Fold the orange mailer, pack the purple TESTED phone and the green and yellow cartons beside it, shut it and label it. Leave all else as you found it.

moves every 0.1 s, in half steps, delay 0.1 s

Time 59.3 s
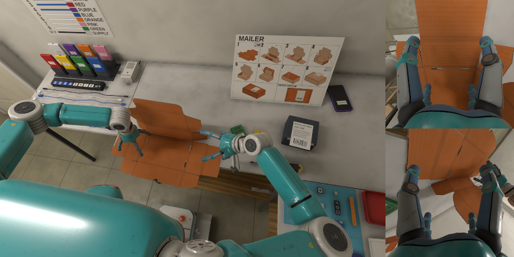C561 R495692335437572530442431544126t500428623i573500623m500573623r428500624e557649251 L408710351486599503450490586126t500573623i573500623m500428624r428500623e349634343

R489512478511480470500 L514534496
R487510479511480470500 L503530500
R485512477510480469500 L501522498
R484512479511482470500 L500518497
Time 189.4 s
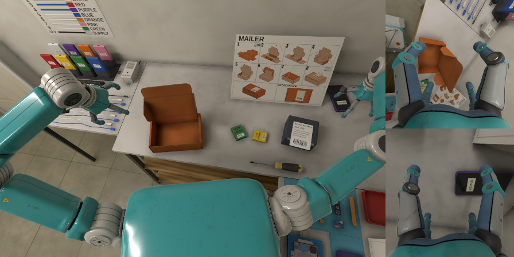C561 R643704380500600499572501570126t500427624i572500623m500573623r427500623e617661313 L413633351498591541411480540110t500562623i561500623m500438623r438500623e361605284

R500500503
hold
hold
hold
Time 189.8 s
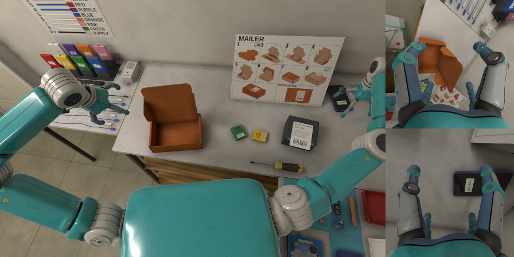C561 R643704380500600500572500570126t500427624i572500623m500573623r427500623e617661313 L413633350498591541411480540110t500562623i561500623m500438623r438500623e361605284

hold
R501512506
R501528511500502500500
R501542514500504500500
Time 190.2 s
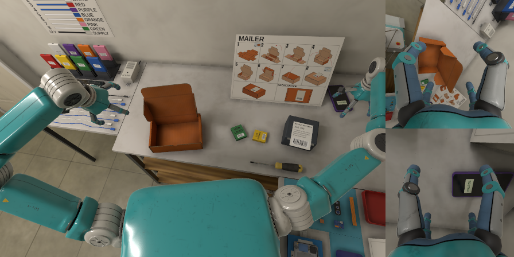C561 R643707382500600500572500569126t500427624i572500623m500573623r427500623e616663315 L413633350498591541411480540110t500562623i561500623m500438623r438500623e361605284

R503548515
R500542510
R499532504e497510500
R500520500
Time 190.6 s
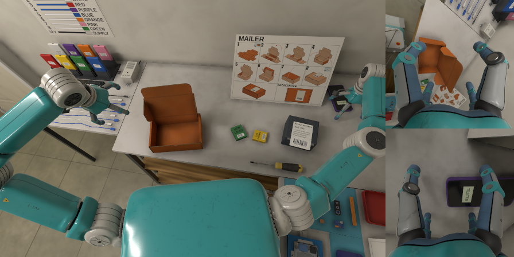C561 R643717384500600500573500568126t500427624i572500623m500573623r427500623e614667318 L413633351498591541411480540110t500562623i561500623m500438623r438500623e361605284

R501512498
hold
hold
hold
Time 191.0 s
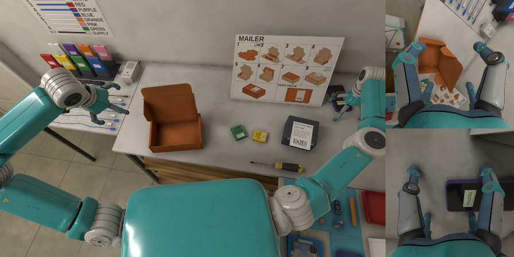C561 R644719384500600500573500568126t500427624i572500623m500573623r427500623e614667318 L413633350498591541411480540110t500562623i561500623m500438623r438500623e361605284

hold
R500498500t500504500i495500501m500496500r504500500
R500500500t500512500i487500501m500488500r512500500
Ri488500500
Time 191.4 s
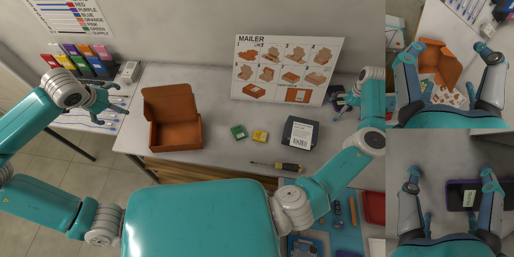C561 R644719384500600500573500568123t500432624i568500624m500568624r432500624e614668318 L413633350498591541411480540110t500562623i561500623m500438623r438500623e361605284

Rt500510499i490500499m500490499r510500499
Rt500507499i490500499m500490499r510500499
Rt500506500i489500500m500490500r511500500
Rt500506500i499500500m500502500r505500500
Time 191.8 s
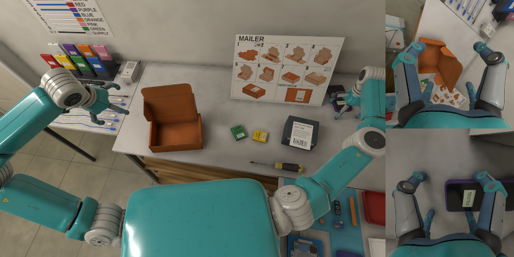C561 R644719384500600500573500568102t500443623i558500623m500558623r445500623e614668318 L413633350498591541411480540110t500562623i561500623m500438623r438500623e361605284

Rt500506500r505500500
Rt500502500i497500501m500497500r502500500
Rt500500501i488500501m500487501r510500500
Rt500505501i479500500m500478500r518500499
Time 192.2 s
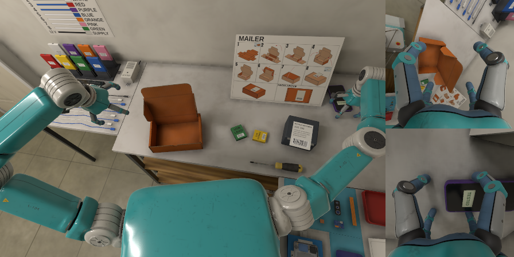C561 R644719384500600500573500568098t500446623i558500623m500558623r450500623e614668318 L413633350498591541411480540110t500562623i561500623m500438623r438500623e361605284

Rt500510501i474500499m500474499r522500498
hold
Rr509500499
Rr502500500
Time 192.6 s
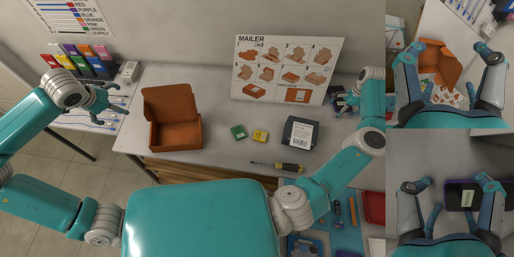C561 R643719384500600499573501568090t500452624i556500623m500556623r470500621e614668318 L413633350498591541411480540110t500562623i561500623m500438623r438500623e361605284

Rt500501500i479500500m500479500r497500501
Rt500497500i483500500m500484500r493500501
Rt500494500i488500501m500488501r489500502
R501500498t500491500i492500501m500493501r487500502
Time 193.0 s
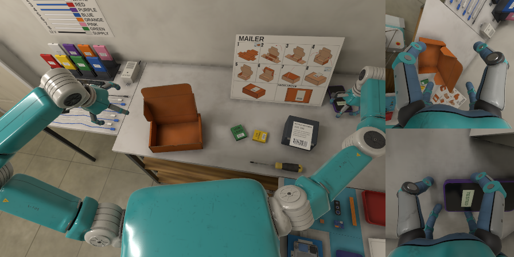C561 R644719384500600499573501568091t500452624i556500623m500557623r465500623e614668318 L413633350498591541411480540110t500562623i561500623m500438623r438500623e361605284

R499498494t500491500i494500501m500494501r488500501
R499498489t500495499i492500500m500492500r494500500
R499498479t500502500i486500501m500486501r501500500
R501498470t500509500i478500500m500479500r511500499
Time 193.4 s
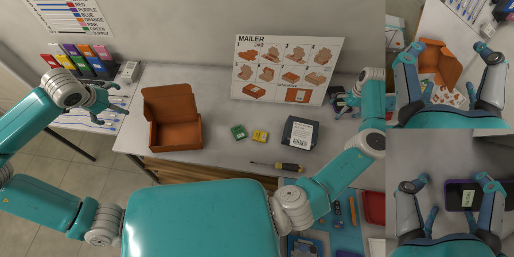C561 R643719382500600500573500568099t500445624i557500623m500557623r457500623e616667314 L413633351498591541411480540110t500562623i561500623m500438623r438500623e361605284

R501498462t500511500i475500499m500476499r514500498
R497498456m500476499
R498498452m500477499r505500499
R498498452t500498501i480500500m500481500r498500501
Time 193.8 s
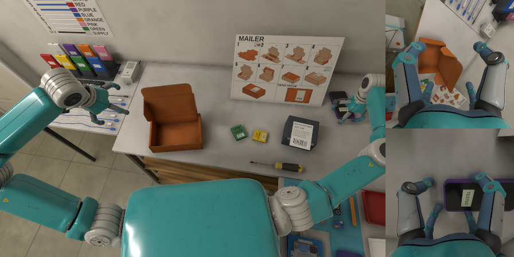C561 R643719373500600500573500568087t500456624i556500623m500556623r470500622e622664304 L413633350498591541411480540110t500562623i561500623m500438623r438500623e361605284

R498498455t500494500i484500500m500485500r493500501
R496498458t500491500i488500500m500489500r489500501
R498498465t500491499i493500500m500493500r483500501
R500498472t500498499i491500500m500491500
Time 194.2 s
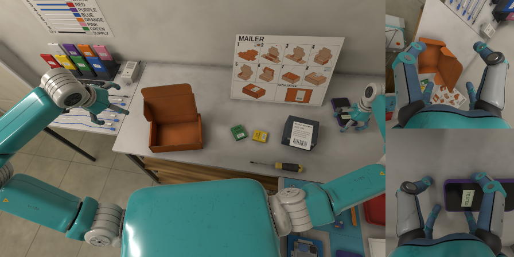C561 R643719364500600500573500568095t500448624i557500623m500557623r460500623e625658294 L413633350498591541411480540110t500562623i561500623m500438623r438500623e361605284

R500498482i489500500m500490499
Rt500503500i488500500m500488500
Ri486500500m500487500r497500500
Rt500497500i489500500m500490500r493500499
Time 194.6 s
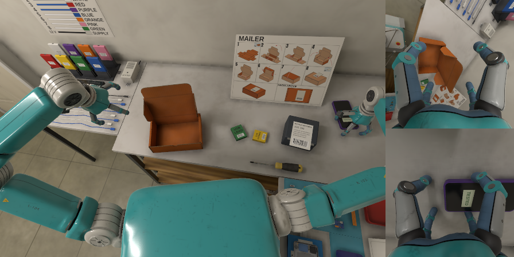C561 R643719362501600500573500568093t500450623i557500622m500557623r452500623e625656292 L413633350498591541411480540110t500562623i561500623m500438623r438500623e361605284

R501496498t500488500i498500502m500498501r483500499
Rt500479500i508500503m500509503r472500498
R500494497t500482500i512500503m500513503r479500500
R498494499i514500501m500514501r490500500
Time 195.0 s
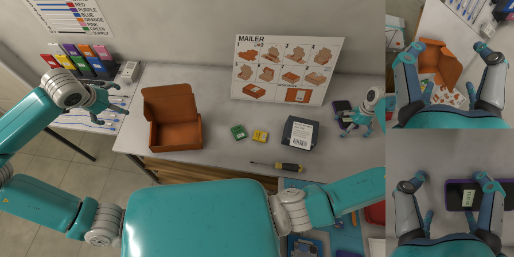C561 R643718362500600500573500568120t500431624i564500625m500565625r427500623e625656292 L413633350498591541411480540110t500562623i561500623m500438623r438500623e361605284

R500496503t500495499i509500498m500508498
R501496508m500502498
R499496520t500499500m500499499
R502496533i501500499m500501498
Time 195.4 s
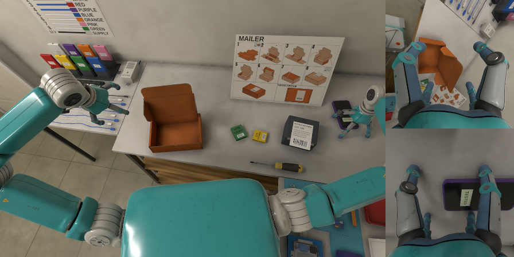C561 R643718364500600500573500568126t500426623i572500624m500570626r427500623e625658294 L413633350498591541411480540110t500562623i561500623m500438623r438500623e361605284

R503498541m500503497
R503498547m500504497
R501500543
R501500537
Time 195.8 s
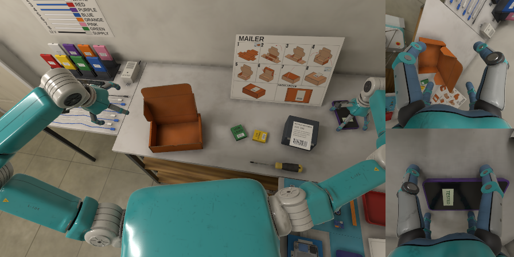C561 R643718374500600500573500568126t500427623i573500623m500571624r427500623e622665304 L413633350498591541411480540110t500562623i561500623m500438623r438500623e361605284

R501500527
R500500516
R499500507
hold
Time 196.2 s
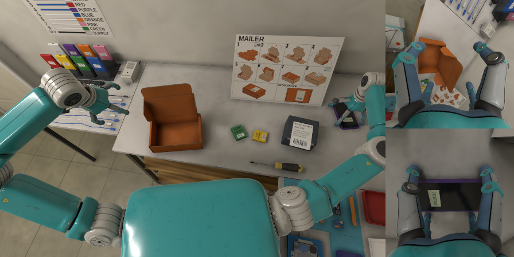C561 R643719378500600500573500568126t500427623i573500623m500573623r427500623e619667309 L413633350498591541411480540110t500562623i561500623m500438623r438500623e361605284

hold
R501496498500498500500t500502500i498500500m500498500r502500500
Rt500505500i495500500m500495500r505500500
Rt500505500i495500500m500495500
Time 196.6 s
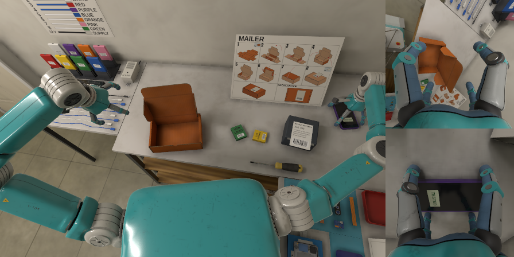C561 R643719378500600500572500569126t500429623i571500623m500571623r429500623e619667309 L413633350498591541411480540110t500562623i561500623m500438623r438500623e361605284

Rt500504500i495500500m500495500r504500500
Rt500503500i496500500m500496500r504500500
Rt500503500i496500500m500496500r504500500
Rt500503500i496500500m500496500r504500500
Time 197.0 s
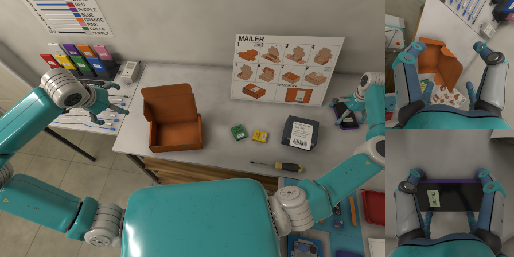C561 R643719378500600500572500569117t500434624i565500623m500565623r435500624e619667309 L413633350498591541411480540110t500562623i561500623m500438623r438500623e361605284

Rt500503500i496500500m500496500r504500500
Rt500503500i496500500m500496500r504500500
Rt500503500i496500500m500496500r504500500
Rt500503500i496500500m500496500r504500500
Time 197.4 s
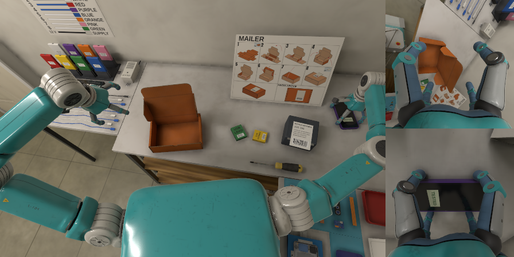C561 R643719378500600500572500569109t500438624i560500623m500560623r440500624e619667309 L413633350498591541411480540110t500562623i561500623m500438623r438500623e361605284

Rt500503500i496500500m500496500r504500500
Rt500503500i501500500m500501500r499500500
Rt500503500i501500500m500501500
Rt500501500i499500500m500499500r500500499
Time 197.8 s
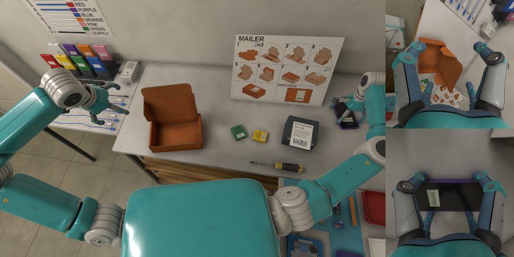C561 R643719378500600500572500569105t500441624i560500623m500560623r440500623e619667309 L413633350498591541411480540110t500562623i561500623m500438623r438500623e361605284

Rt500509501i483500501m500483501r517500501
Rt500520500i467500498m500466498r533500498
Rt500529498i457500493m500456493r543500494
Ri458500493r540500494
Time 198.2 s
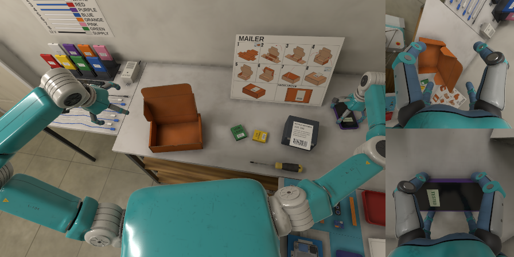C561 R643719378500600500572500569099t500444624i556500623m500556624r444500624e619667309 L413633350498591541411480540110t500562623i561500623m500438623r438500623e361605284

Rm500459493
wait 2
R501494498
R500486497
R500474497
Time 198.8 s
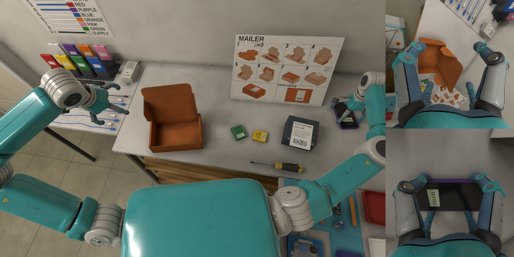C561 R643718378500600499572500569098t500444624i556500623m500555624r444500624e619666309 L413633351498591541411480540110t500562623i561500623m500438623r438500623e361605284

R499464494
R499458492
R499456489
R499462489
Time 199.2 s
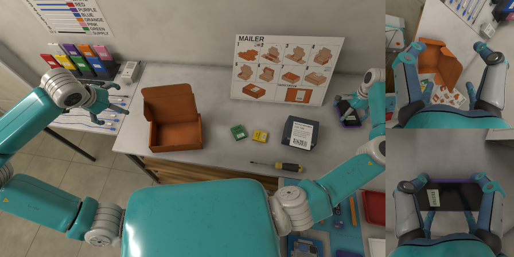C561 R643711377500600500572500569098t500444624i556500623m500555624r444500624e620663308 L413633350498591541411480540110t500562623i561500623m500438623r438500623e361605284

R499470492
R499482494
hold
hold
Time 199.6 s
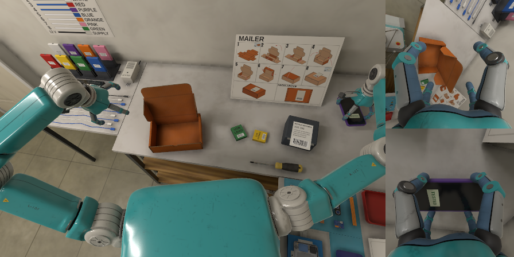C561 R643707375500600500572500569098t500444624i556500623m500555624r444500624e621661307 L413633350498591541411480540110t500562623i561500623m500438623r438500623e361605284

hold
R498476496 L483508502497504500500t500508500i509500500m500492500r492500500
R494452492 L466522503492506501500t500508501i511500500m500489500r489500500e474530512
R481422485500496500500 L450534508487508503500t500507501e466544519
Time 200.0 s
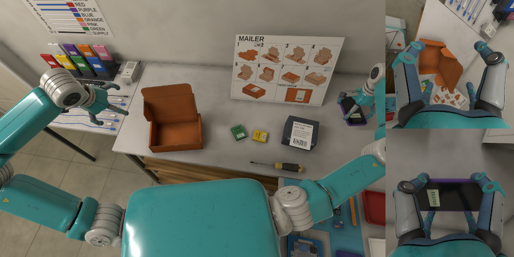C561 R643702374500600500572500569098t500444624i556500623m500555624r444500624e621659306 L410636351498592538412481543123t500568623i568500623m500432623r432500623e358608285

R465408479500492500500 L441540511485510503500t500505500e467544512
R435426472502486501500 L439544512485512503500
R405458468502478501500m501459493 L440546510485512503500
R390484467500474500500m501459493 L447550514485512503500
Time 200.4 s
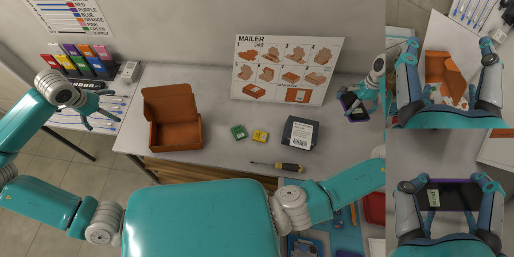C561 R629688369500600501564499576098t500444624i556500623m500555624r444500624e623652299 L397646353499596527416484552126t500573623i572500623m500427623r427500623e352616287

R385494467499472502500m501459493 L455556517485512503500
R385500467499472502500m501459493e501476480 L462562521486510501500
R385500470499472502500m502459493 L471564523486510501500
R382500470500472503500m502459493 L481568523486510501500
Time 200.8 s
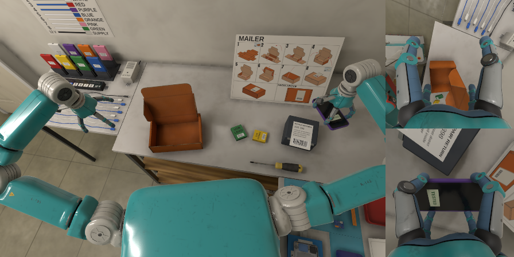C561 R604688362501600500547499588098t500444624i556500623m500555624r444500624e623648293 L388660357500599516421490561126t500573623i572500623m500427623r427500623e350621290

R382500473500472503500m502459493 L487570525486508501500e506510528
R384500474499472502500m502459493 L490568525487506500500e509508530
R383500479499470502500m502459493 L491566524487506500500e509512533
R382502480499470502500m502459493 L492558519489506501500e509514530
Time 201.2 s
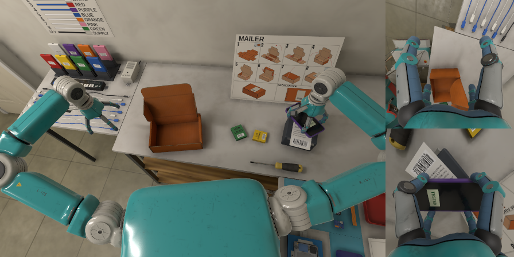C561 R579688357501600500527499596098t500444624i556500623m500555624r444500624e622652301 L386676363500600505425497566126t500573623i572500623m500427623r427500623e351624296

R383502484500472503500m502459493 L496542515492506501500e507510524
R382502483500472503500m502459493e461518579 L498528509
R385502486499472502500m502459493r539501494e450508583 L498516506497502500500
R384502487499472502500m502459493r539501494e441498584 L499508502
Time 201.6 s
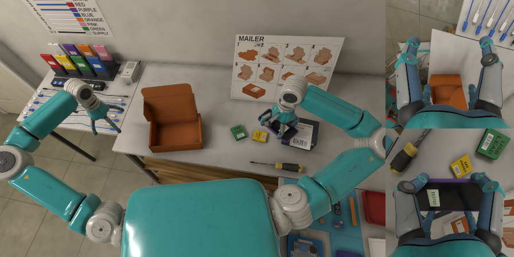C561 R553690353500600500506500600098t500444624i556500623m500555624r444500624e613656318 L385683365500600500427500568126t500573623i572500623m500427623r427500623e352626301

R382502489499472502500m502459493r539501494e431494583 L500500500
R384502487500472500500m502459493r539501494e425488578
R384502487502472501500m502459493r539501494e416492573
R382500489502472501500m502459493r539501494e409498570
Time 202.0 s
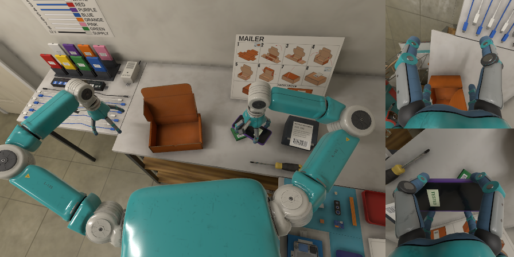C561 R528691351500600500484500599098t500444624i556500623m500555624r444500624e596654336 L385684366500600500427500569126t500573623i572500623m500427623r427500623e352626301

R382502489499472502500m502459493r539501494e398498564
R384502490499472502500m502459493r539501494e396484551
R384500490502472501500m502459493r539501494e394478540
R384498493502472501500m502459493r539501494
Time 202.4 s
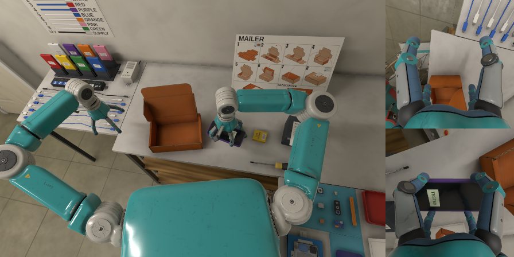C561 R502692349500600500464500593098t500444624i556500623m500555624r444500624e573652347 L385684366500600500427500568126t500573623i572500623m500427623r427500623e352626301

R381498493502472501500m503460493r539501494
R383502494500472500500m503460493r539501494
R383498497502472501500i459501494m503460493r539501494
R385496501502472501500i459501494m503460493r539501494
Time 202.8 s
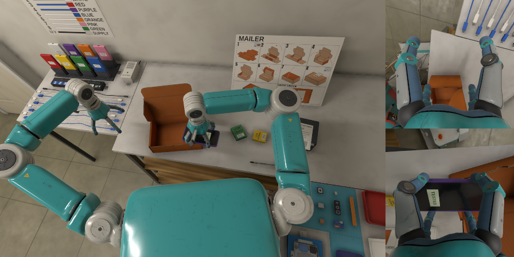C561 R476693348501600500445501583098t500444624i556500623m500555624r444500624e547651351 L385684366500600500427500569126t500573623i572500623m500427623r427500623e352625301

R390498511502472501500i459501494m503460493r539501494
R410500524500476503500i459501494m503459493r539501494
R435500535500480503500i459501494m503459493r539501494
R459500534502486501500i459501494m503460493r539501494
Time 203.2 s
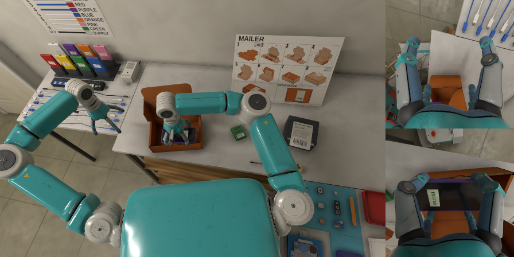C561 R456693353500600499430501572098t500444624i556500623m500555624r444500624e528651348 L385684366500600500427500569126t500573623i572500623m500427623r427500623e352625301

R473500527502490501500i459501494m503460493r539501494
R487496515i459501494m503460493r539501494
Ri459501494m503460493r539501494
Ri459501494m503460493r539501494
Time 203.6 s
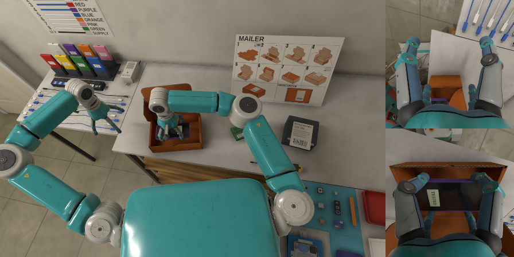C561 R452694357500600500427500568098t500444624i556500623m500556624r444500624e523652347 L385684366500600500427500569126t500573623i572500623m500427623r427500623e352625301

Ri459501494m503460493r539501494
R500498497i459501494m503460493r539501494
Ri459501494m503460493r539501494
Ri459501494m503460493r539501494e501490498 L501498498
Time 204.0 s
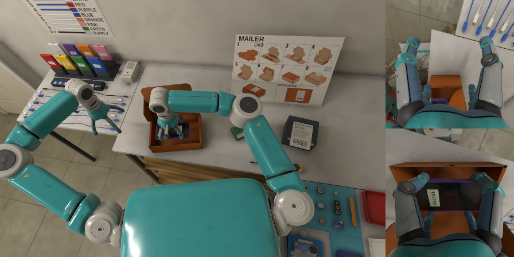C561 R452694357500600500427500569098t500444624i556500623m500556624r444500624e524652347 L385684366500600500427500569126t500573623i572500623m500427623r427500623e352625301

Ri459501494m503460493r539501494
R501496498i459501494m503460493r539501494e501488498 L500498497e500488500
Ri459501494m503460493r539501494e500488497 Le500482500
Ri459501494m503460493r539501494e501484496 L500498500e500474503
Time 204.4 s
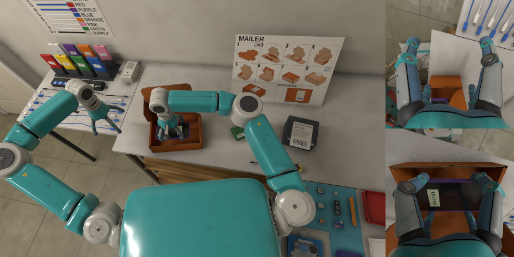C561 R452694357500600500427500569098t500444624i556500623m500556624r444500624e524649346 L385684366500600500427500569126t500573623i572500623m500427623r427500623e352622301

Ri459501494m504460493r539501494e501486496 Le502474504
Ri459501494m504460493r539501494e501484496 Le502472504
Ri459501494m504460493r539501494e499482494 Le502470504
Ri459501494m504460493r539501494e499478494 Le502468504
